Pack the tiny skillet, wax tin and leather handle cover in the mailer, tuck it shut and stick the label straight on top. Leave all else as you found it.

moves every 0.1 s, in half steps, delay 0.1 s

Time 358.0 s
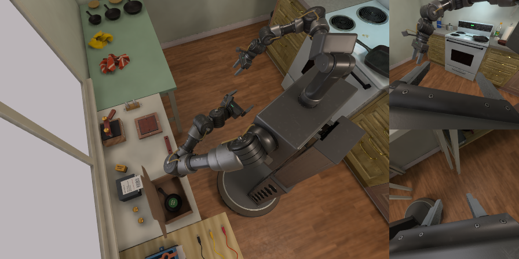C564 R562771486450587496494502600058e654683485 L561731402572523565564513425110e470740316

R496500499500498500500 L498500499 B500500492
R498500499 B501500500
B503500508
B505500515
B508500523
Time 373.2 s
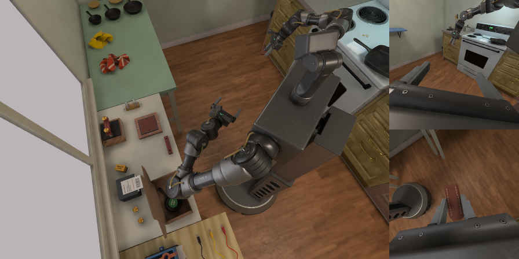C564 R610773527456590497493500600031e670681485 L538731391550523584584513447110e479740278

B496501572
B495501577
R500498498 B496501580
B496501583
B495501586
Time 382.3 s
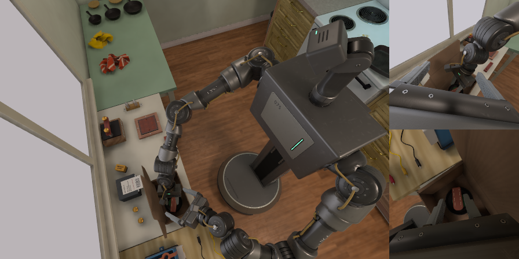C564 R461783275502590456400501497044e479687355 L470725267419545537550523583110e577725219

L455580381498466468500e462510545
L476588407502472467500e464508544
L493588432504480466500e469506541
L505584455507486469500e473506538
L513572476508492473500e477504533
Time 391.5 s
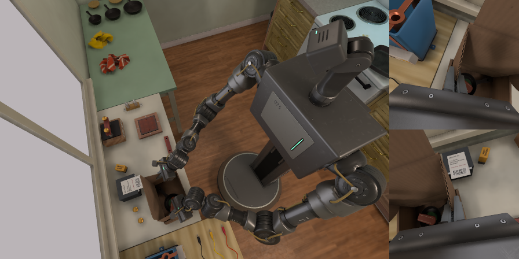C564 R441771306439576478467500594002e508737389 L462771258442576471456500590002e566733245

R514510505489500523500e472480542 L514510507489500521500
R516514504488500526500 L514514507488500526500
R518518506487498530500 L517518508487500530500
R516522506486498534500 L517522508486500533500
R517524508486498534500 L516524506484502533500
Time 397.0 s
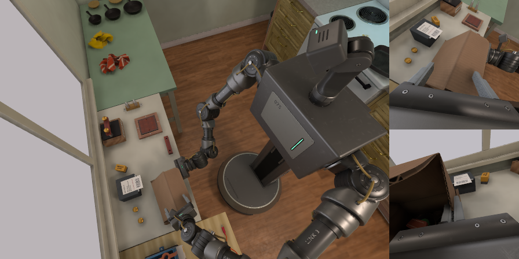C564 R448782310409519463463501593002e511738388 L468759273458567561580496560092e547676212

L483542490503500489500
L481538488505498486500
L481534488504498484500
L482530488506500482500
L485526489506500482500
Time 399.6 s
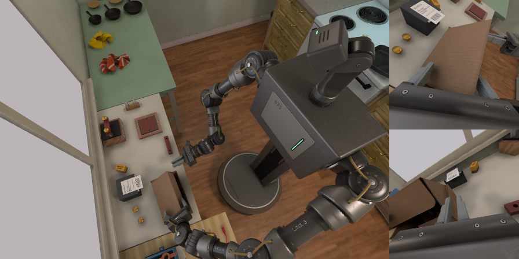C564 R459781327412526460468531590013e516739411 L464776272463568563580490559094e543689222

R458504490469502477500 L514534505492498518500
R459506486469502477500 L511530503496500509500
R457506486469504477500 L511526503500500498500
R457506484467504477500 L512522505503498489515
R456504482467502477500 L517522508506498482500
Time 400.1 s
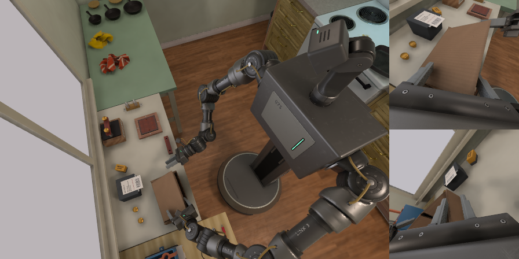C564 R448782325417531454482563575030e511736414 L467781273450564558580509559095e547694219

R456504482469502477500 L519522510507500480500
R457504484469502477500 L516522506509500477500
R459504484470502479500 L507516502509500479500
R459504484470504479500 L504516501508500482500
R460502481467504477500 L504516499507498486500
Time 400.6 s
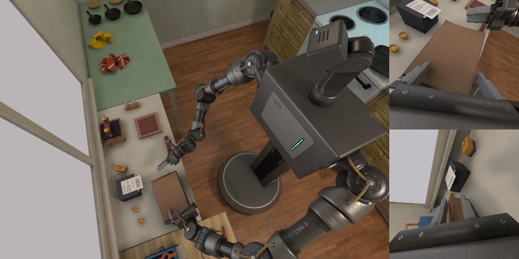C564 R436783321422532446498584554030e507734412 L469784274459567562581495559109e545695222

R462500479467502477500 L504512499504498491500
R463500476469502477500 L504500499
R464500472469502477500 L502480500501500496500
R466500472470504479500 L500464498
R469498475472504480500 L498462499
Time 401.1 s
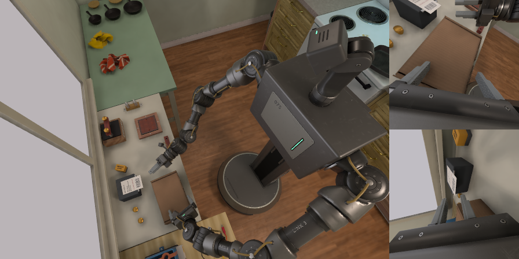C564 R427784315427531440515594530030e505734407 L469783274462568563580490559109e545694222

R474498480475502484500 L502474500
R480498486482502488500 L502484500
R490500492490500492500 L500494500
R495500495
hold
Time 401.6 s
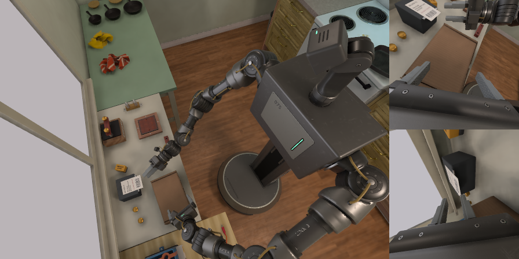C564 R421783310429528435528595511030e504734400 L469777274462568563580490559109e545689219

R500500500500500500500
hold
hold
R489516490499500502500 L490498494496494499460
R479532481499502504500 L479494489491488498460
R469532477499502504500 L467490484487480497460
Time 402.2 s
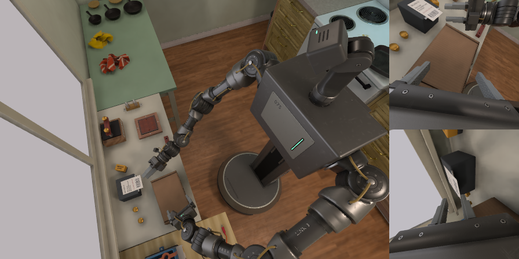C564 R419786309429527435528596509030e504734397 L468777274461569561578490562106e545689219

R464520478499500504500 L462492479484476496460
R463510483 L457490478483474496460
R468504488500500500470 L460488481483476498460
R478500495 L469490485487480497460
L481494490491488498460
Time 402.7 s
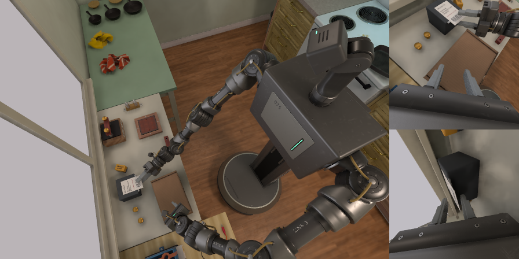C564 R411790305429525435525596509030e502731377 L458774268452577541564498577040e541684222

L490496494496494499468
R502498501
R511486503
R520470507
R526450512
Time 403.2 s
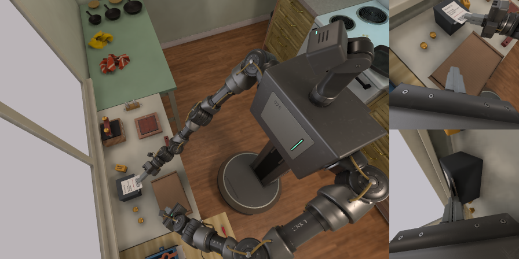C564 R411788304428525435526596509000e501731378 L456774267451579537560500580000e539683224

R523436511e487494586
R518444508
R511458503
R506478499
R502490500
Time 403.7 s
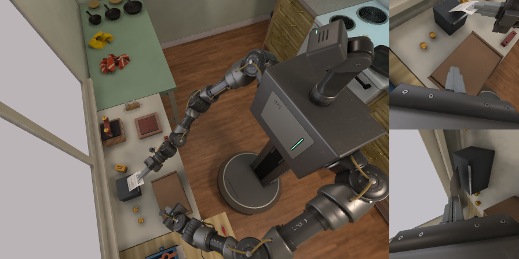C564 R416775307428525435526596509000e499730397 L456774268451579537560500580000e539683224

R502496500
hold
hold
hold
R521498493
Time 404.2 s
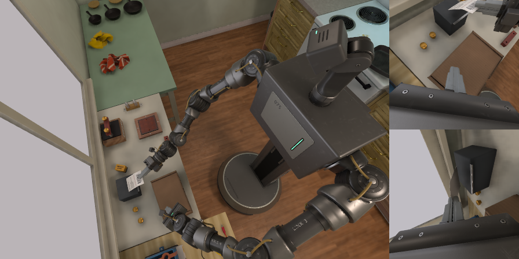C564 R416774307428525435526596509000e499730398 L456774267451579537560500580000e539683224

R546496484499498502500 L500500500
R572494475499496504500
R587490470497496505500
R598492465497496505500
R600492462497496505500
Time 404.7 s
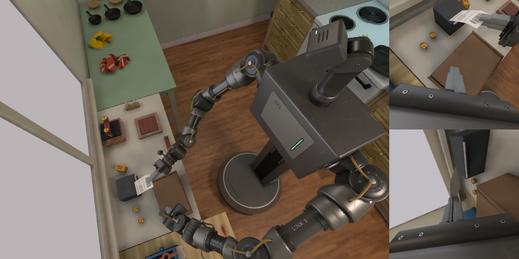C564 R435772300430522433523597508000e506735401 L456774268451579537560500580000e539683224

R600490462497496505500
R598492463497496505500
R594496466499496504500
R587500468499496504500
R564514477499496504500
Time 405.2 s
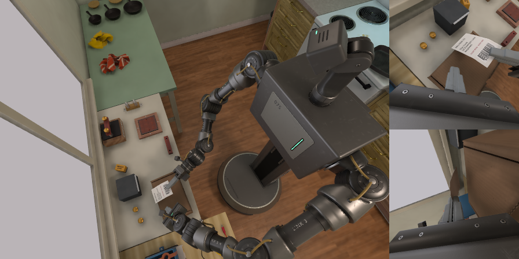C564 R458771291431519430519598508000e515741400 L456774267451579537560500580000e539683224

R538530486 L499502502
R517544494 L490510517
R505546497 L482518534
R500544500 L474524550
R500536502 L471526555
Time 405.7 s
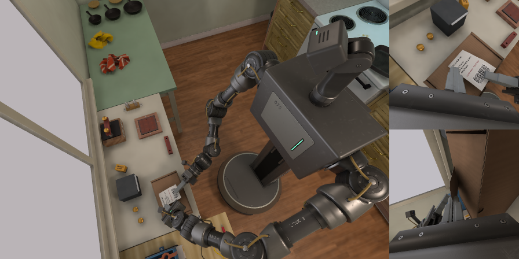C564 R465780288432518429517598508000e522745395 L453776272451579537560500580000e537685228

R500520502 L475524550
L484516533
L492508517
R500500498
hold
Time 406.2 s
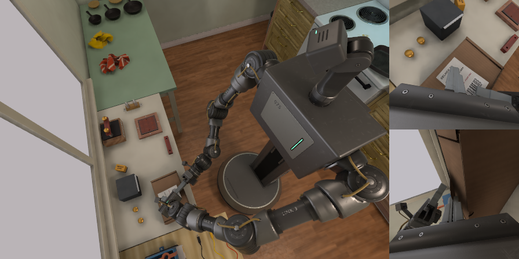C564 R465784288432518429517598508000e524746393 L449781282451579537560500580000e533691240

hold
L500512500
R500498500500500500510 L500526500
R500500500500500500509 L500532502
R500500500 L500526500
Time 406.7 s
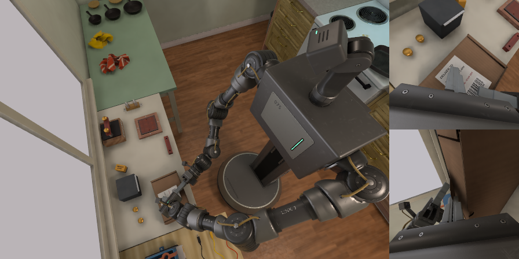C564 R465784288432518429517598508002e524746393 L449784281451579537560500580000e534693242

L502516500
R505500503 L502512500
R515498519e499500521
R528492536500500500540
R532482560500500500540
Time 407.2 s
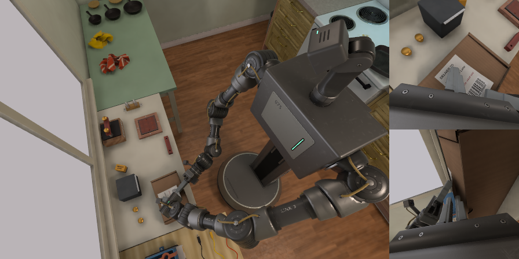C564 R467783291432518429517598508008e524746395 L449786281450578538560500580000e534695244

R526472578498500500540 L502508500
R509462593498500500540 L502500500
R496456596500500500540 L507492502
R490452598500500500540 L518486508
R492452597498500500540 L532484512
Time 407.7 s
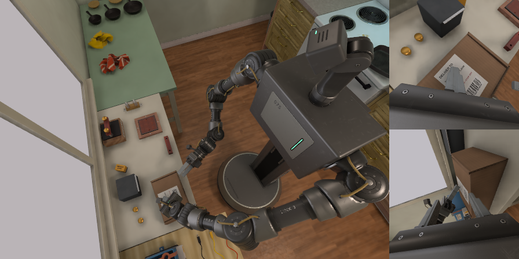C564 R471773315432518429518598508081e524740423 L450785282451579537560500580000e534693241

R493456595499500502529e484448591 L539496515
R493460586 L537506515
R492468564 L523516511
R492478543 L510522506
R497490521500500500500 L502516501
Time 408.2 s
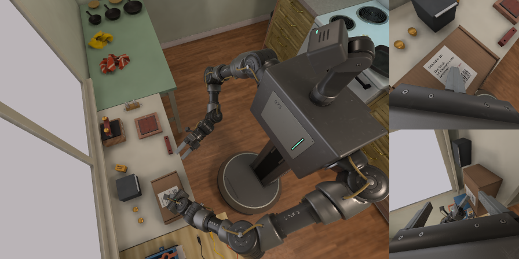C564 R470764334432517429517598507110e521730440 L457786285451579537560500580000e536693236

R500498506
L504500501
L509492502
L518486508
L530484513e503480479
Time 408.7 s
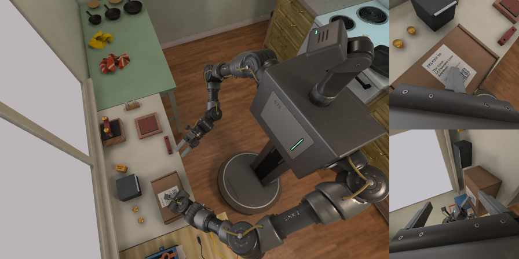C564 R469763336432517429517598507110e521728443 L458785285451579537560500580000e537693235

L537496517
L537506515
L525518510
L509522504
L502516501
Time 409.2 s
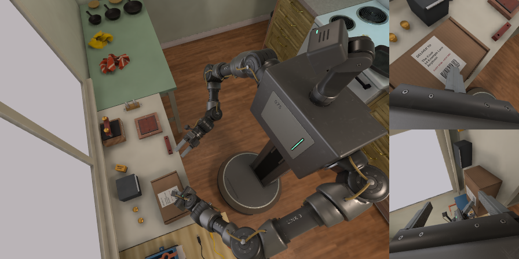C564 R470763336432517429517598507110e521728443 L466786289451579537560500580000e538692231

L502506501
L502486501
L504460499500500498540
L512432481500500500540
L531424461500500500540
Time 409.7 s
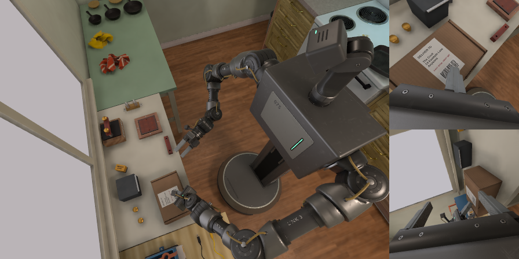C564 R469763336432517429517598507110e521728442 L467781288451579537560500580000e538690230

L545426443500500500540
L555438432500500500540
L556446430500500500540
L552452437502502500540e548450436
L537462451502502500540e540462453
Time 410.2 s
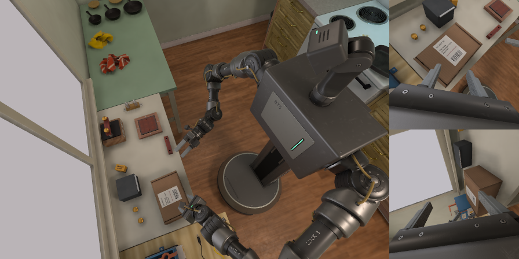C564 R470763336432517429517598507110e521728443 L479764273450579537560500580068e548676211

L523476469500500498535
L513488484
L504496493
L501500498
hold
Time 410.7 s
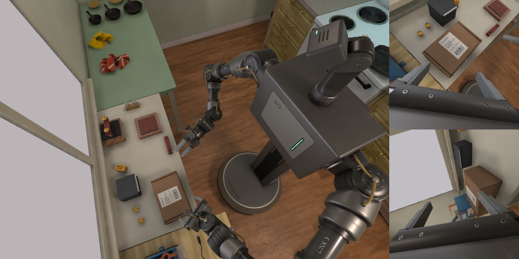C564 R469763336432517429517598507110e521728443 L484760266451579537560500580110e554670203

hold
hold
hold
hold
hold
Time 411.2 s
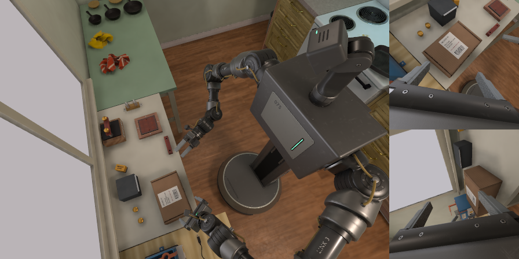C564 R470763336432517429517598507110e521728443 L484760266451579537560500580110e554669203

hold
hold
hold
hold
hold
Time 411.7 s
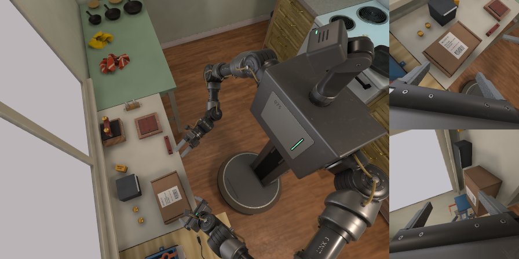C564 R469763336432517429517598507110e521728443 L484760266451579537560500580110e554670203

done
